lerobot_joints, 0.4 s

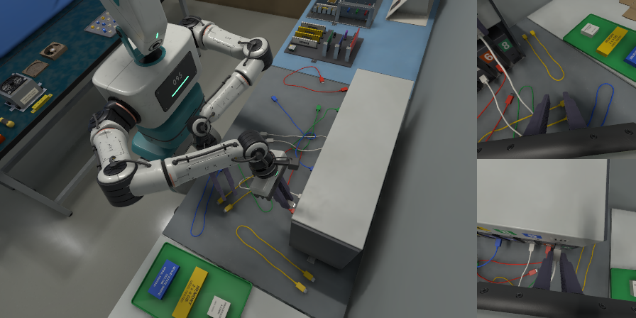R joints 115 32 -112 86 95 -70 53, 603 -176 183, 35 0 -94, 0 -100 0, 16. L joints 95 -8 -100 100 58 -69 79, 403 -201 98, 46 -35 -82, -62 -79 0, 30. Torso joints 319. Base. Camera 712 -481 968, -33 41 -85, 88 46 -13
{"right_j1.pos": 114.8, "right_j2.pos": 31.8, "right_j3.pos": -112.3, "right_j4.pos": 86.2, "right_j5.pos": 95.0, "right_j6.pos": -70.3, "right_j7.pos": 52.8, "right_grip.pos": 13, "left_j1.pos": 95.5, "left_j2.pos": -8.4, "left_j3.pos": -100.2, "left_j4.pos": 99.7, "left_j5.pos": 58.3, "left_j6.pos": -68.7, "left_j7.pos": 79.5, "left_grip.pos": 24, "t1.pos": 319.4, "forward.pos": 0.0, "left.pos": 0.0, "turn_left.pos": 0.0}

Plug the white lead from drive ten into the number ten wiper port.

{"right_j1.pos": 114.7, "right_j2.pos": 31.5, "right_j3.pos": -112.1, "right_j4.pos": 85.4, "right_j5.pos": 95.2, "right_j6.pos": -70.4, "right_j7.pos": 52.4, "right_grip.pos": 0, "left_j1.pos": 95.4, "left_j2.pos": -8.1, "left_j3.pos": -100.2, "left_j4.pos": 99.9, "left_j5.pos": 58.2, "left_j6.pos": -68.6, "left_j7.pos": 79.5, "left_grip.pos": 24, "t1.pos": 319.4, "forward.pos": 0.1, "left.pos": 0.0, "turn_left.pos": 0.0}
